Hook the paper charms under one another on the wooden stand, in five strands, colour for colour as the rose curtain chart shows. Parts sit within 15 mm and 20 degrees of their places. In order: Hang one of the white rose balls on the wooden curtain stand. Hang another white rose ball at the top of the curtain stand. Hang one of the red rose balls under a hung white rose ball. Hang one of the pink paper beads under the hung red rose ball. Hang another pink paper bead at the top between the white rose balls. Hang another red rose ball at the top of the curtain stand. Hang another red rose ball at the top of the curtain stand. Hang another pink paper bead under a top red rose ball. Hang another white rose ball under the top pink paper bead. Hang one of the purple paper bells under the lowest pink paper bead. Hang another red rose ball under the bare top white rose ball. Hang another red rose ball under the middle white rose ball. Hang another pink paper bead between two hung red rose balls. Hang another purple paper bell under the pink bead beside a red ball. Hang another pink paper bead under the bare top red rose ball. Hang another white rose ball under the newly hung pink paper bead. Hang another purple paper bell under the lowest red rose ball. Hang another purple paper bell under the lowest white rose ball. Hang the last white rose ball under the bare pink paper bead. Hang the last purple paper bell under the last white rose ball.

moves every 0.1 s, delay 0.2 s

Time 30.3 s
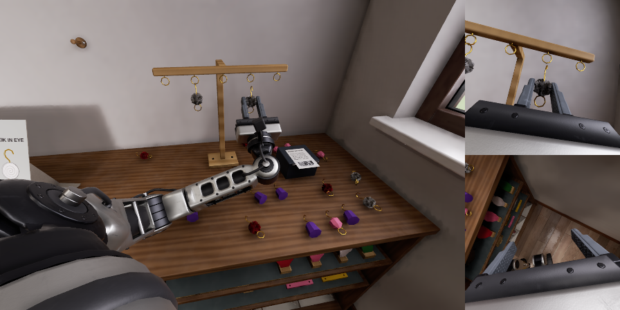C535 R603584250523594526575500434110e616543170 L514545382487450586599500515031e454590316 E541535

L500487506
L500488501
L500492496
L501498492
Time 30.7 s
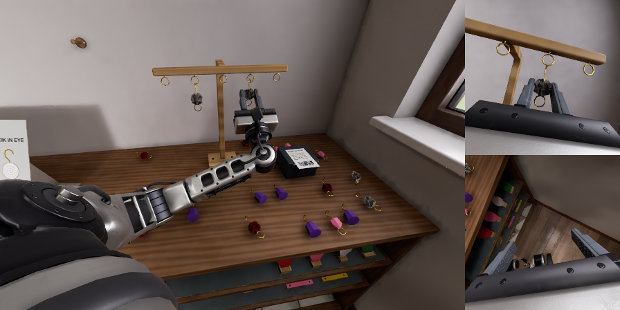C535 R603584250523594526575500434110e616543170 L513540387487450586599500515031e455588318 E541535

L501503491
L501505492
L501506495
L501507498
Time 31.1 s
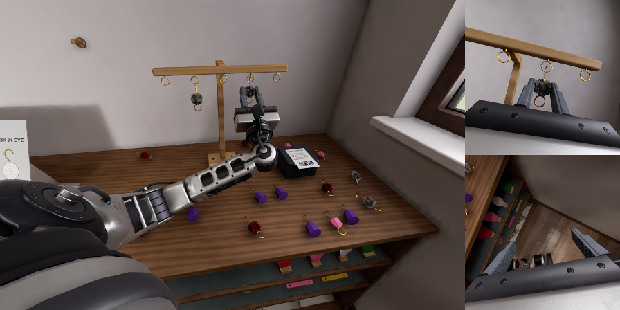C535 R603584250523594526575500434110e616543170 L514539384487450586599500515031e455589317 E541535

L500505499
hold
hold
hold
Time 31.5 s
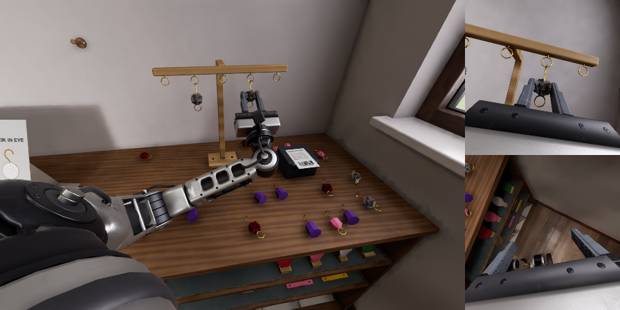C535 R603584250523594526575500434110e616543170 L514542383487450586599500515031e455590316 E541535

hold
L500500500500500500525
hold
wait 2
L501503494
